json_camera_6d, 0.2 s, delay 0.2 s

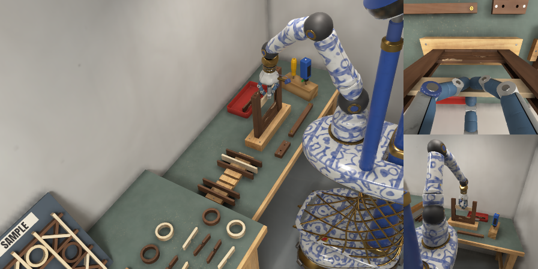R 311 -185 1827, 9 68 73, -89 38 -24, 6, tips 0 -10 145, 7 2 144, -14 8 146. Base. Camera 1395, -15 -71 -69
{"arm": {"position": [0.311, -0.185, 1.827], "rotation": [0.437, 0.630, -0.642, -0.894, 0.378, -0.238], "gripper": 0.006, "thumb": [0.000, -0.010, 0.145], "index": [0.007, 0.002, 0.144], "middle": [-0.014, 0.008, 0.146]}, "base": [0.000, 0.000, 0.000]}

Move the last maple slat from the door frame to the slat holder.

{"arm": {"position": [0.304, -0.216, 1.797], "rotation": [0.438, 0.629, -0.643, -0.894, 0.380, -0.238], "gripper": 0.000, "thumb": [0.000, -0.005, 0.143], "index": [0.002, 0.000, 0.141], "middle": [-0.004, 0.002, 0.141]}, "base": [0.000, 0.000, 0.000]}
